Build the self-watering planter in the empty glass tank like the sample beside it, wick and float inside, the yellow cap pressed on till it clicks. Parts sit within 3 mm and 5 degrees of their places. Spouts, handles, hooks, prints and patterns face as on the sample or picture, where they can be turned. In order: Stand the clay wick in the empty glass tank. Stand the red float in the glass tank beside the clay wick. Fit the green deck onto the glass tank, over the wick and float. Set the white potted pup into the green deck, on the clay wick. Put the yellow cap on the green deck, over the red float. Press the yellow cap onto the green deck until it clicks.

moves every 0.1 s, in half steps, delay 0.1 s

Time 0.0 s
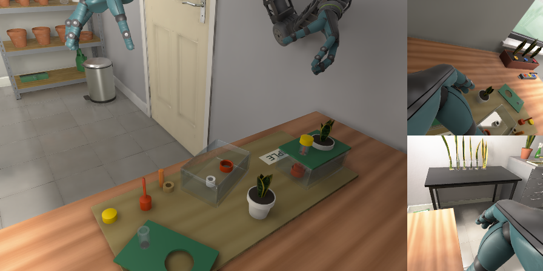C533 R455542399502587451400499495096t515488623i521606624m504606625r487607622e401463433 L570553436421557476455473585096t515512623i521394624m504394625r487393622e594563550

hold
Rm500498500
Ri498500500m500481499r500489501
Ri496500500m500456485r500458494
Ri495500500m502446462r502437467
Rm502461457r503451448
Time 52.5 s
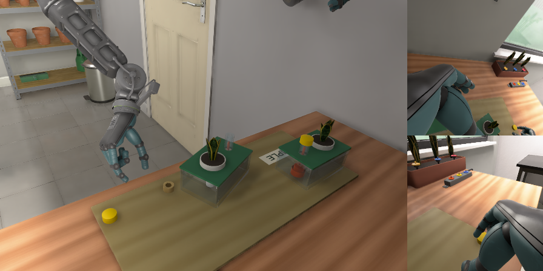C533 R466612380539586467437499422030t515515624i515577625m506544574r490540566e405512451 L570515436421557476455473585096t515512623i521394624m504394625r487393622e594526549

R431536464502514502500e509526530
R445530475500512502500e509522524
R458520481500508502500e508512510
R474512485
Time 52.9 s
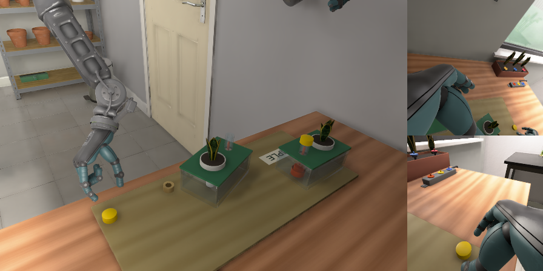C533 R452619373535586464431498428032t515514624i515579625m506544574r490540566e407515454 L570515436421557476455473585096t515512623i521394624m504394625r487393622e594526550

R488506492
hold
R500500500
hold
R502502500
R508508494
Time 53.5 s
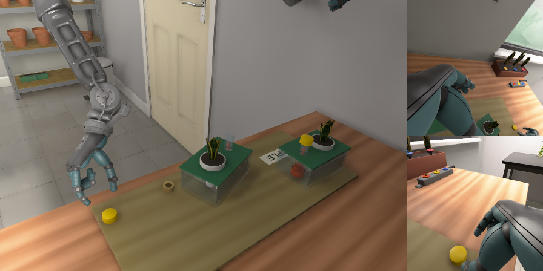C533 R449620372535587464430498429032t515514624i515579625m506544574r490540566e408516454 L570515436421557476455473585096t515512623i521394624m504394625r487393622e594526550

R514518486
R520526480
R523530479
R518528482
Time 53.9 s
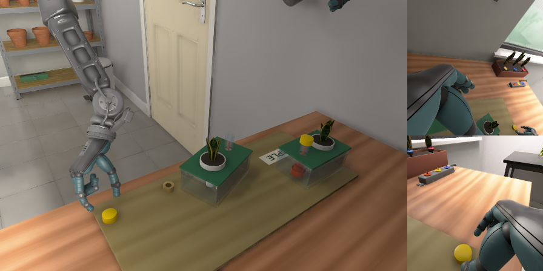C533 R452623369535587464430498429032t515514624i515579625m506544574r490540566e413519454 L570515436421557476455473585096t515512623i521394624m504394625r487393622e594526550

R510524488
R504520496
R502514498
R502508500
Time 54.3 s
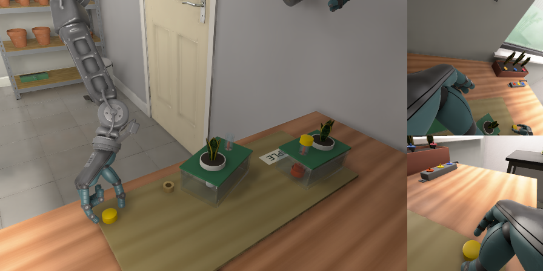C533 R454629367535587464430498429032t515514624i515579625m506544574r490540566e421523453 L570515436421557476455473585096t515512623i521394624m504394625r487393622e594526550

hold
hold
R498502498t500506500i500495500
R498504498
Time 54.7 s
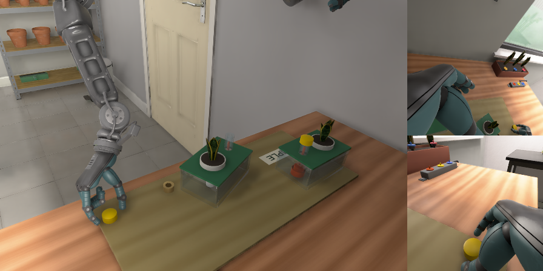C533 R455630367535587464430498429032t515515624i515579625m506544574r490540566e422523453 L570515436421557476455473585096t515512623i521394624m504394625r487393622e594526550

R498504500t500505500i500495500
Rt500504500i500495500
R500500500t500504500i500495500
Rt500504500i500495500
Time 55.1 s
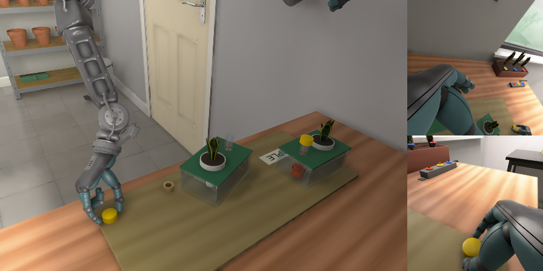C533 R454630367535587464430498429022t515521624i515572625m506544574r490540566e423523453 L570515436421557476455473585096t515512623i521394624m504394625r487393622e594526550

Rt500504500i500495500
Rt500505500i500495500
Rt500503499i500496499r500500499
Rt500506498i500494498m500500497r500500497
hold
Rt501508499i501493499m500500497r500500497
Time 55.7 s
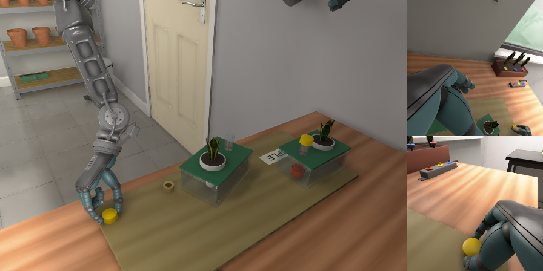C533 R454630367535587464430498429018t515524624i515568625m506544572r490540564e422523453 L570515436421557476455473585096t515512623i521394624m504394625r487393622e594526550

Rm500500497r500500497
Ri501492499m500500497r500500497
R500498500t500508498m500500497r500500497
R500484500m500500497
R500464500m500500497r500501498
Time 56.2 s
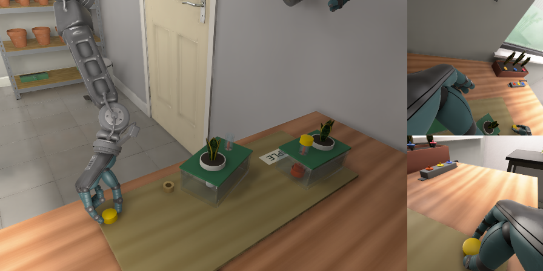C533 R454630367535587464430498429017t515524624i515568626m506544568r490541560e422523453 L570515436421557476455473585096t515512623i521394624m504394625r487393622e594526550

R504438504500498500500
R512420510500496500500
R528410519500492500500t501508499m500500499r500501499
R543410527500490500500
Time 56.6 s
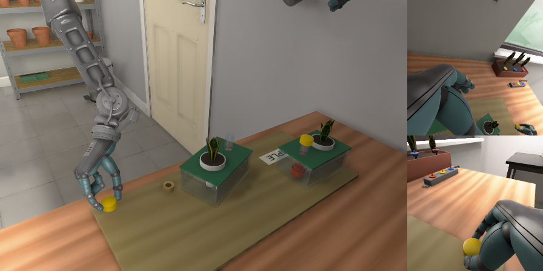C533 R455619368535587464431498428017t515525624i515568626m506544565r490541558e412518453 L570515436421557476455473585096t515512623i521394624m504394625r487393622e594526550

R559418539500490500500
R571432548500490500500e478478493
R581444552500488498500
R587454554500488498500
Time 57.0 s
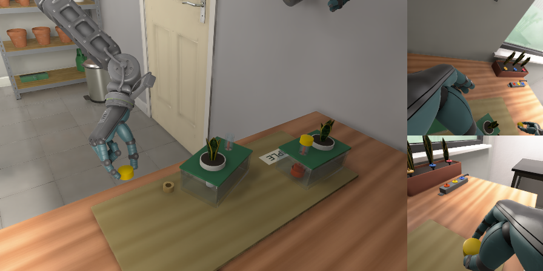C533 R467602375537587467436498423017t515525624i515568626m506544565r490542557e403511453 L570515436421557476455473585096t515512623i521394624m504394625r487393622e594526550

R589460558500488500500
R589460558500490500500e520518502
R589458558500490500500e522518501
R587458556500488500500e528522503
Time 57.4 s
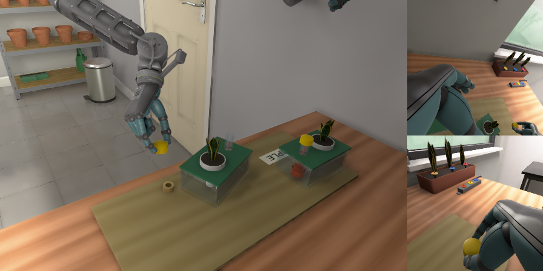C533 R485593387540587470442498418017t515525624i515568626m506544565r490542557e405513453 L570515436421557476455473585096t515512623i521394624m504394625r487393622e594526550

R589460558500488500500e532526507
R589462558500488500500e538528507
R589464558500488498500e544530507
R589472558500490498500e550532509
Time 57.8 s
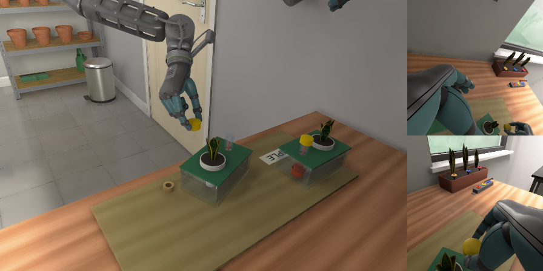C533 R504584399542587473449498414017t515525624i515568626m506544565r490542557e412518454 L570515436421557476455473585096t515512623i521394624m504394625r487393622e594526550

R585494556500490500500e558536513
R577520552500490500500e558534517
R553544537500490500500
R530554519
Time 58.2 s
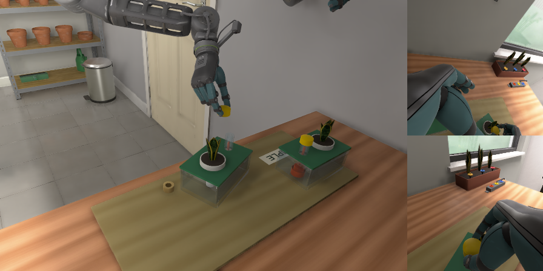C533 R521583410544587476455498411017t515525624i515568626m506544565r490542557e423526457 L570515436421557476455473585096t515512623i521394624m504394625r487393622e594526550

R512550506500496500500
R504536504
R500518502
hold
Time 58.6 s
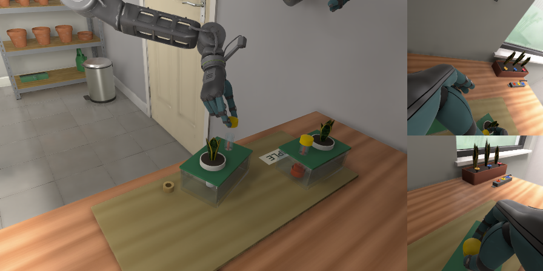C533 R526592413544587477459498409017t515525624i515568626m506544565r490542557e428528459 L570515436421557476455473585096t515512623i521394624m504394625r487393622e594526550

hold
hold
R500514498500500502500
R500528498498500504500
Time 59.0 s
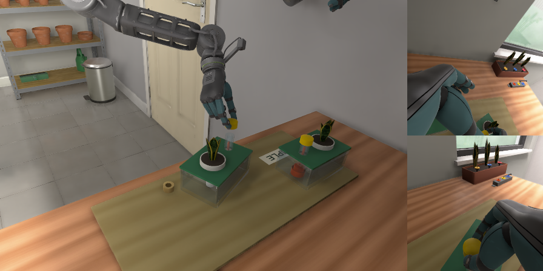C533 R526593413544587478459498409017t515525624i515568626m506544565r490542557e428528460 L570515436421557476455473585096t515512623i521394624m504394625r487393622e594526550

R500532500
R500528502498500502500e512504500
R500524500
R500520498
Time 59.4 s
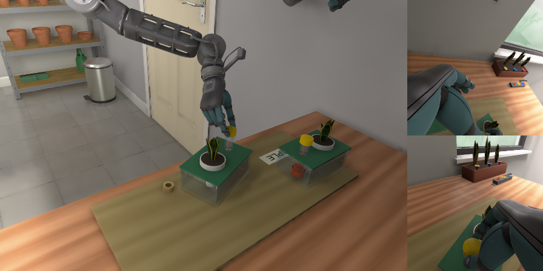C533 R526600413543587477459496409017t515525624i515568626m506544565r490542557e431530460 L570515436421557476455473585096t515512623i521394624m504394625r487393622e594526550

R500512500
hold
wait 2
Rt500504499i501496499
Rt500501500i500499500
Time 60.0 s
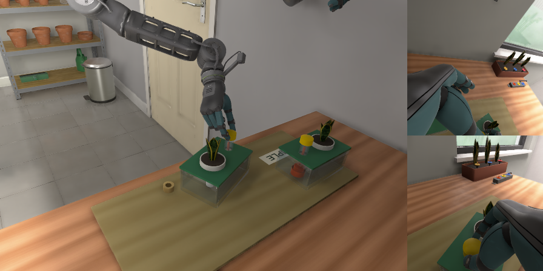C533 R526602413543587477459496409017t515525625i515568626m506544565r490542557e432530461 L570515436421557476455473585096t515512623i521394624m504394625r487393622e594526550

Rt500498500i500502500
R500496500500502500500t500496500i500504500
R500486502492506504500t500491500i500509500m500500502r500499502
R502478506484512506500t500493500m500499506r500499505
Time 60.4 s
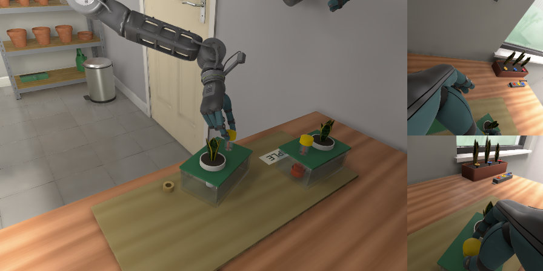C533 R526601413542587476458496409020t515522625i515571626m506544565r490542557e432530461 L570515436421557476455473585096t515512623i521394624m504394625r487393622e594526550

R506476510476516507500t500496500i500504500m500499507r500499506
R506480510474516507500m500500506r500499505
R504486506484512506500r500499503
R502494502m500500502r500499502
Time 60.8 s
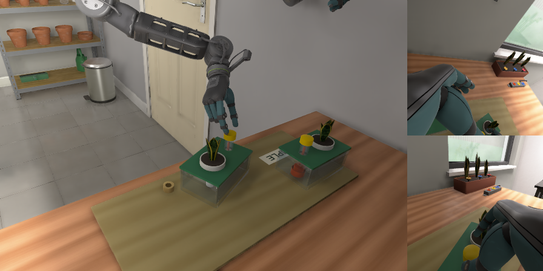C533 R526597414535585460450480415030t515516625i515578626m506543572r490541564e437532464 L570515436421557476455473585096t515512623i521394624m504394625r487393622e594526550

hold
Rm500500501r500500501
hold
Rt516507500i500509499m500501506r500500502
Rt542528493i503534494m498510531r500499515
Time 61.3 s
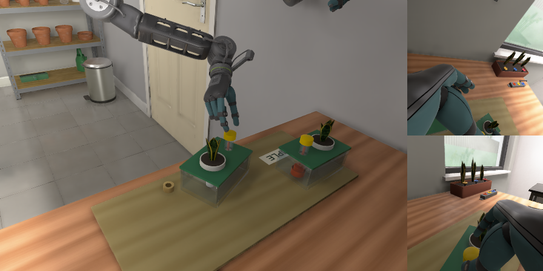C533 R526596414533584457449478417030t515516625i515578626m506543574r490540566e438533465 L570515436421557476455473585096t515512623i521394624m504394625r487393622e594526550

Rt551550477i506549484m497553550r497525547
Rt534564461i508544479m498596528r493576546
Rt502561456i509529480m500595492r493597516
Rt486539472i506515487r496577482
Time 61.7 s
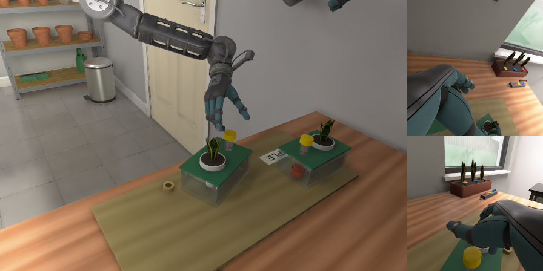C533 R526596414533584457449478417033t571564603i521626612m503597627r487568616e438533465 L570515436421557476455473585096t515512623i521394624m504394625r487393622e594526550

Rt489516489i503505495m501511492r500526486
Rt498500501i497490510m500492506r500504495
Rt497486509i491461525m499455520r501477513
Rt487472513i491430526m500413501r504429510
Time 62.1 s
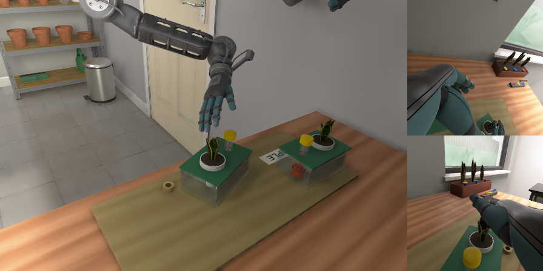C533 R526596414533584457449478417026t561600576i526638603m504645609r483638604e438533465 L570515436421557476455473585096t515512623i521394624m504394625r487393622e594526550

Rt475461507i496424512m502411463r506408475
Rt469459495i499451500m503449453r505434448
R500500500498500500500i500481497m502485468
Rt488485496i500494499
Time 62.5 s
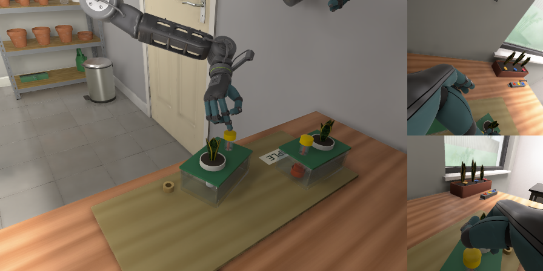C533 R526596414533584457449478417000t535561587i517556627m506546586r489543585e438533465 L570515436421557476455473585096t515512623i521394624m504394625r487393622e594526550

Rt495495498i500497499m500499495
R500502500t496497498i500495499
R498510500t498498499
R498520500
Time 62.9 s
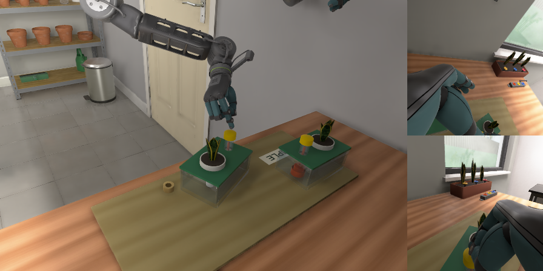C533 R526596414533584456449477417000t522545581i517549625m506544575r490540567e438533465 L570515436421557476455473585096t515512623i521394624m504394625r487393622e594526550

R498524500
R498524500
R494524502
R494528504
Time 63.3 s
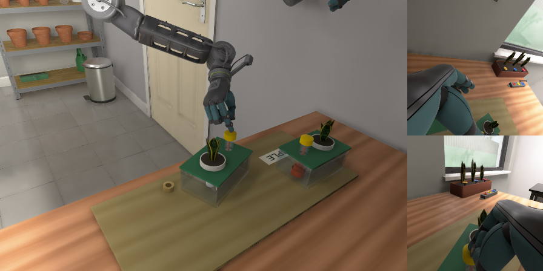C533 R526599413534583456448477418000t522544581i517546624m506544574r490540567e439533466 L570515436421557476455473585096t515512623i521394624m504394625r487393622e594526550

R494532506
R496534508
hold
R496534510i499505502
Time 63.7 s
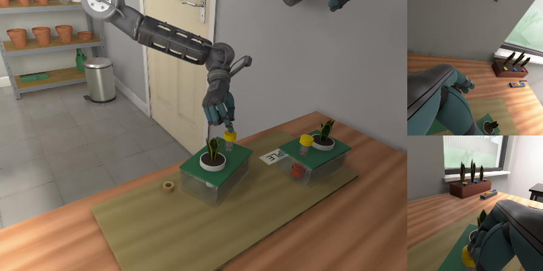C533 R525599413534582455448476418000t522544581i518544623m506544574r490540567e439533466 L570515436421557476455473585096t515512623i521394624m504394625r487393622e594526550

hold
R496536510i499506502
Ri499507502
Ri499506502
hold
